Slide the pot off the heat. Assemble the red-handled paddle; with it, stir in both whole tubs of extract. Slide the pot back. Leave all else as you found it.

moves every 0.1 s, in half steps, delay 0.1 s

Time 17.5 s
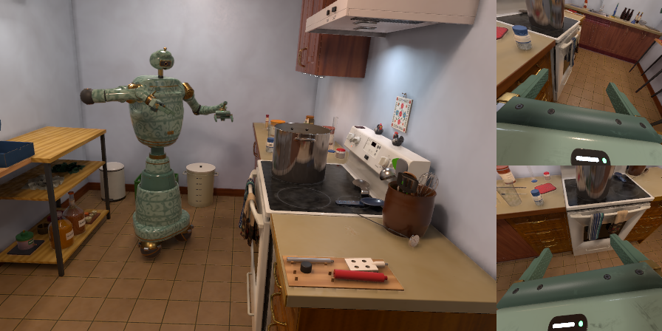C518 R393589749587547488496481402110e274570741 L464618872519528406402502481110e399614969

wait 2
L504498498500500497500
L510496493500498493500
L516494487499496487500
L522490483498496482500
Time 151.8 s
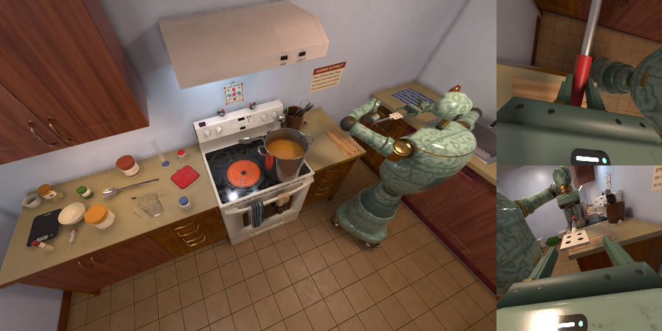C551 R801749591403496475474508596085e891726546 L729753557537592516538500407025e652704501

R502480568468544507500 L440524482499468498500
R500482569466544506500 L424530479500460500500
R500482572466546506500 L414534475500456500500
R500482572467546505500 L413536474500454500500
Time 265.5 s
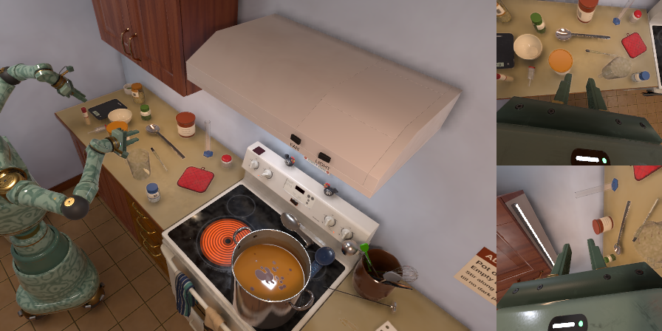C544 R382755559553526581486597479032e353749443 L305745613552580530550500413029e213724625

Re491460498
Re489456498
Re488454502
Re488456500
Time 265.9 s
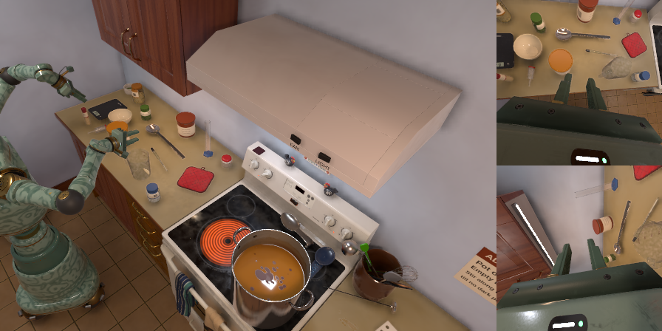C544 R382755560553526581486597479032e351740443 L305745613552580530550500413029e213725625

Re486454501
Re485452505
hold
hold
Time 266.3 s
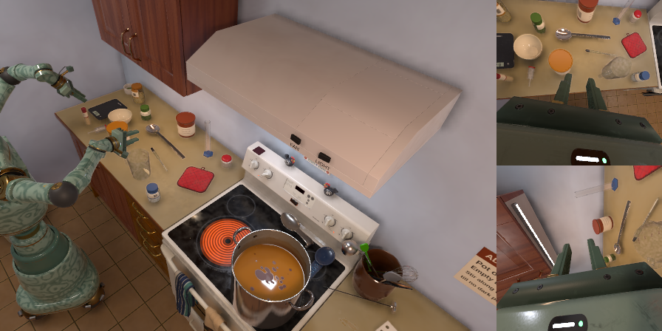C544 R382756559553526581486597478032e348732443 L305745613552580530550500413029e213725625

hold
hold
R500502500 L500502500
R500510500e506524499 L500510500e500510502
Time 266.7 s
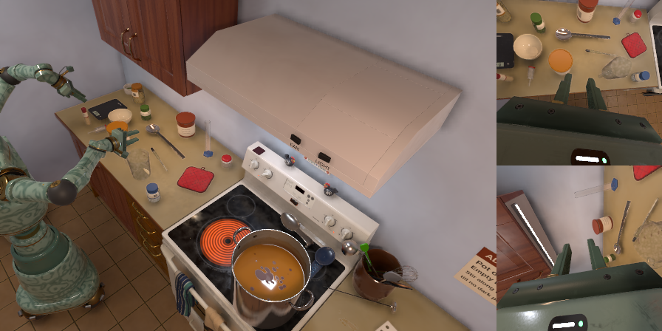C544 R382756560553526581486597478032e349732443 L305745613552580530550500413029e213725625

R500522500e512550498 L500522500e501522504
R500536502e516568497 L502534502e503534506
R502544502e516578499 L502544502e504542509
R500554500e516582499 L500552502498500500500e504548511
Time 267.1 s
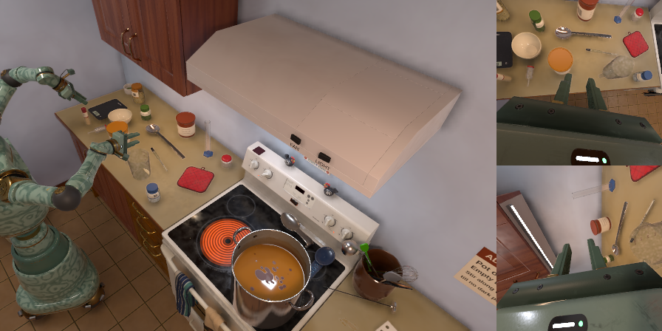C544 R382762560553526581485596478032e352746443 L305751613552580530550500413029e214732626

R500552500e514576499 L498550500e504548511
R500546500500500500500e512572500 L498546498e506546511
R500538500e510562500 L500540500e506540509
R500538500e510558500 L500540500e506538509
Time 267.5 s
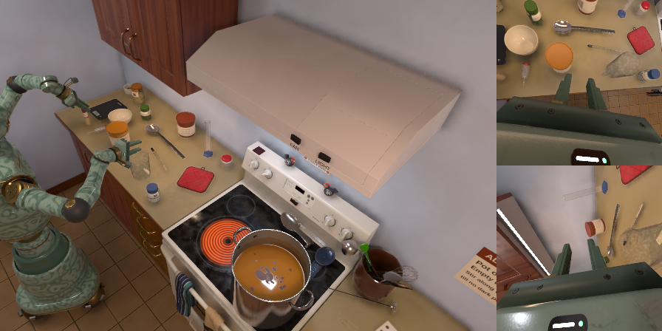C544 R383774560553527580485596478032e355762443 L305762613552580529550499413029e214742629

R498538500e509556502 L500538500500500502500e506536509
R500534500e508552500 L500534500e508536509
R500532500e508550500 L500532498e506536509
R498536498e508552500 L498534498e504536509
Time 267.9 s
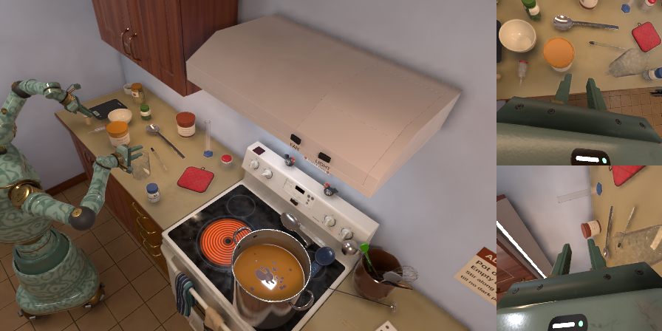C544 R383782560553526580485596478032e356774444 L305771613552580530550500413029e216750631

R498536498e508554500 L498536498e504536509
R500538500e509556502 L498538500e504538511
R498532500e509550502 L500534500e504536509
R498532498e509552502 L500534498e506536509
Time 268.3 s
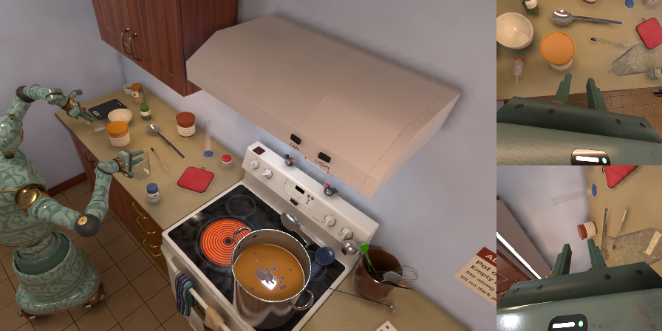C544 R383791560553527580485596478032e358785444 L305779613552580530550500413029e217758633

R498536498e509562502 L497536496e506540511
R500534498e509560504 L498532498e506538511
R498520498e509550504 L498522498e505530507
R495506497e505534503 L495506497502500498500e505518503
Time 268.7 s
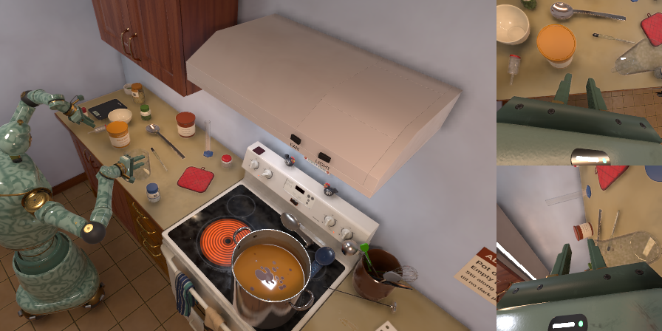C544 R383798560553527580485596478032e360798445 L305787613552580529550500413029e219766635

Re502516502 Le498502500
L497498496
hold
hold
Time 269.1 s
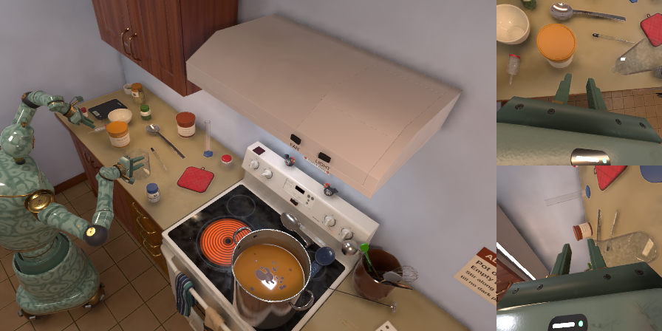C544 R382798559553526581486597478032e361800445 L304787612553579530550500413029e218766635

hold
hold
B502498500
B505496499
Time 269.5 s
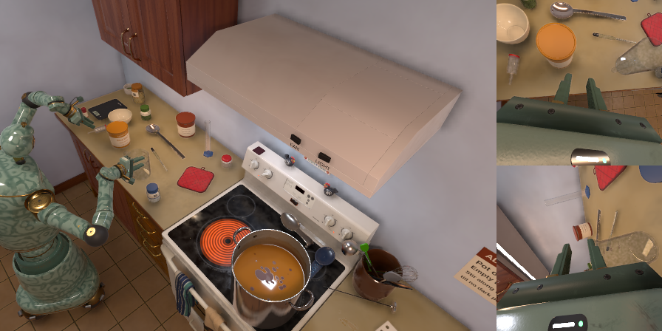C544 R382798559553526581486596478032e361800445 L304787613553580530550500413029e219767635

B508494499
B510493499
B512491499
B514489498
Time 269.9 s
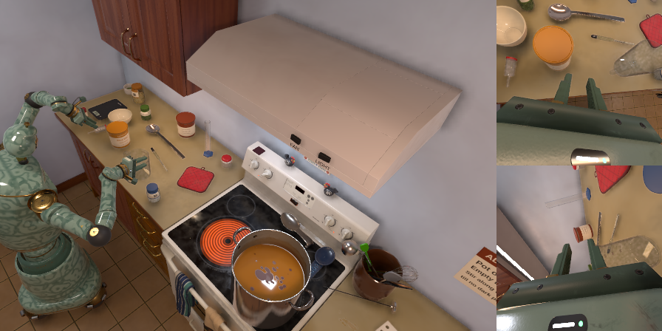C544 R387798560553526580485596478032e366800445 L310787613553580530549500413029e225767636

B516488498
B518487498
B519485498
B521484497
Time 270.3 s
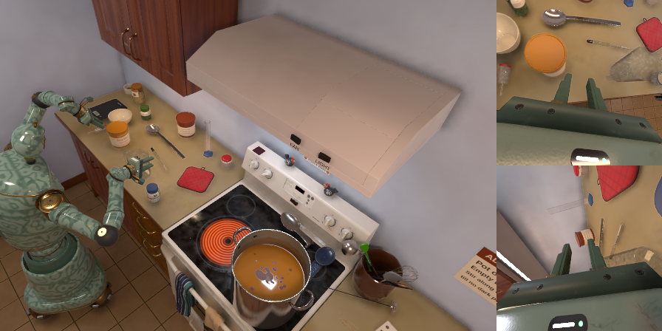C544 R396798560554526580485596478032e375800446 L319787614553580529549500413029e235767637

B522483497
B523482497
B524482497
B525482497
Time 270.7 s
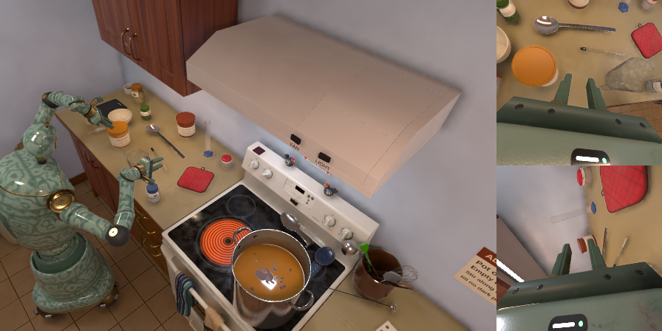C544 R410798560555526580485596478032e388800446 L333787614553580529548500412029e249767638

B526481497
B525481497
B524481497
B524481497
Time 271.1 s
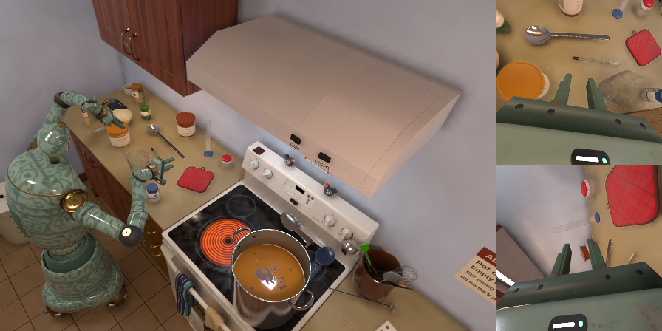C544 R424798560555526579485596478032e401800446 L348787615553580528547500412029e264767640

B524482497
B523483497
B522483497
B520484498
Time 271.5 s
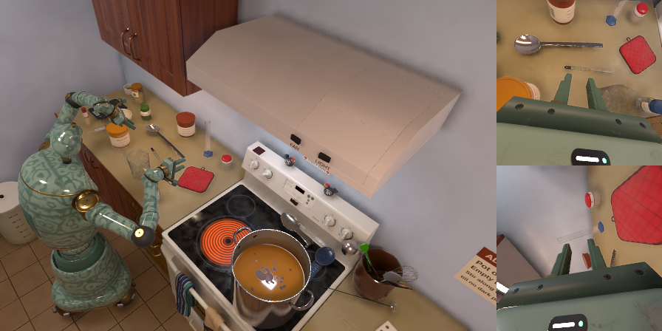C544 R439798560556526578485596479032e413800446 L364787616554580528546500411029e279767641

B518486498
B517487498
B516488498
B514490498
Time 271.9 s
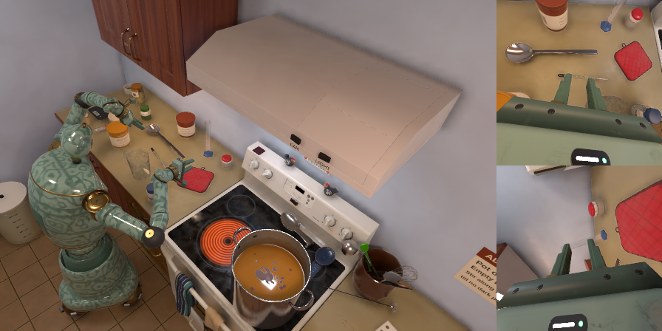C544 R448798560557526578485596479032e423800446 L373787616554580528546500411029e289767642

B511492498
B508493499
B506495500
B504497500
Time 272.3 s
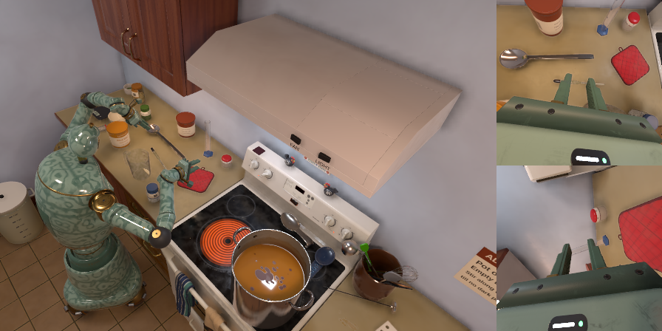C544 R454798559557526578484596479032e428800446 L379787616554580527545500411029e295767642

hold
hold
hold
hold
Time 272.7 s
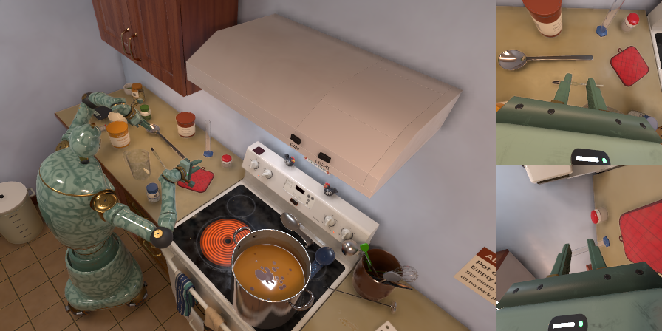C544 R455798559557526578484596479032e428800446 L380787616554580527545500411029e295767642

hold
R493500516500498500500 L500500510
R484502536502494500500 L501498524
R474504564502490500500 L503500546
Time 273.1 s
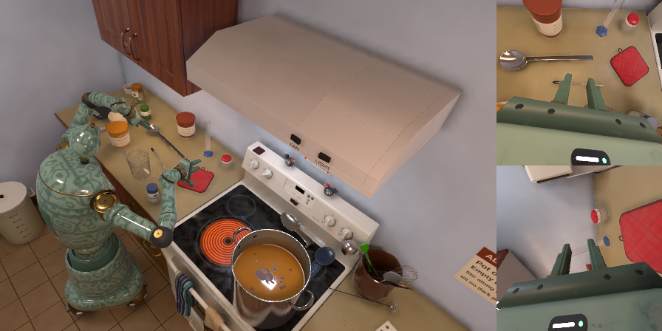C544 R454798562556526579485597479032e430800449 L380787618554580528545500411029e294767643

R464508588502486498500 L505500566500502500500
R457510604502482498500 L506500582
R454508609504482499500 L505500591
R455508606504482499500e520504596 L505498591
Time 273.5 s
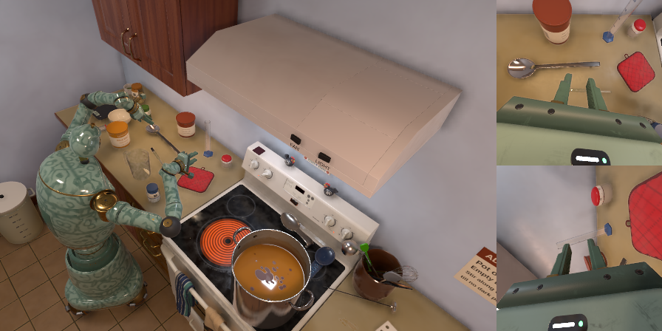C544 R446800582547525585488597479032e437801469 L381787634554580527545500410029e289772646

R455508606504482497500e514502595 L507498590500502498500
R453508607504482497500 L507500590
R454510609504482499500 L506500595502502500500
R454508609504482499500 L505498593
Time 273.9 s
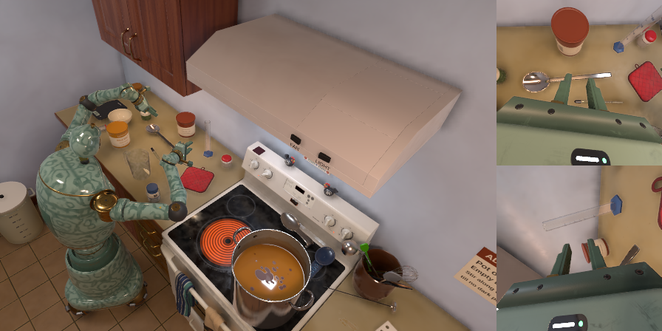C544 R436803606535522591492598480032e438803491 L383787654554580526543499410029e288775648

R453508605504482499500 L507498588
R453508605504482497500 L507498590
R455508604504482497500 L507498590
R456508602504482499500 L506498582500502500500
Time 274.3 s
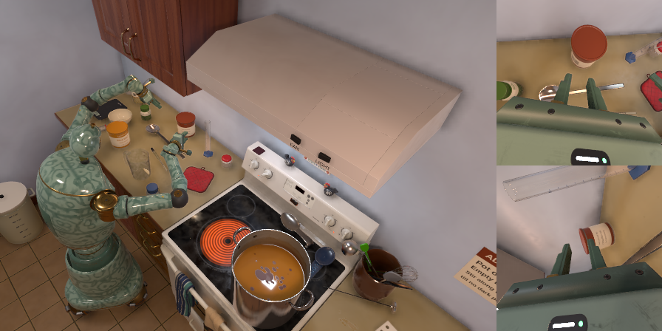C544 R425805630522520595495598481032e434805512 L384788675554580526543500410029e292777648

R459508593504484499500e466492578 L505498570
R470506567502488500500e472490556 L505498550502500498500
R482500542502492498500 L504498530
R491498518 L502498512502500500500
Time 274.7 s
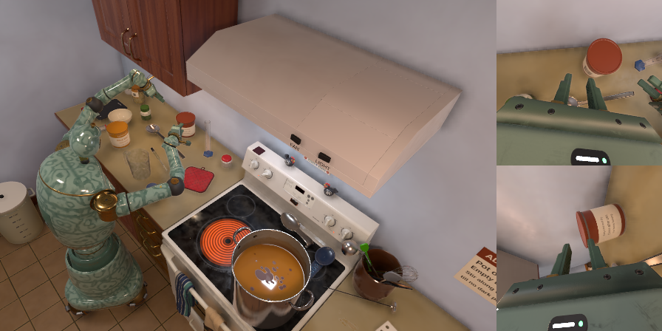C544 R417807649512518598498598482032e428804525 L385788690555580525542499409029e297777647

hold
hold
hold
hold
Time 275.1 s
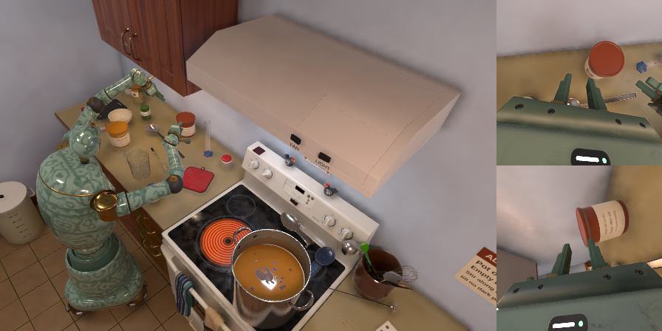C544 R417807650512517598498598483032e427804526 L386788690555580525542500409029e298776646

hold
hold
hold
R497496496 L500496498
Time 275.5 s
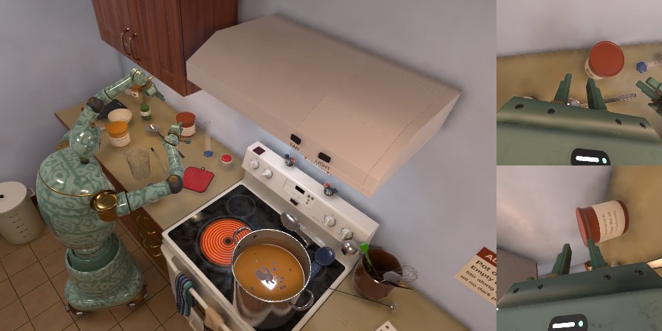C544 R417807650512517598498598483032e427804526 L386788690555580525542500409029e298776646

hold
R499498496
hold
hold
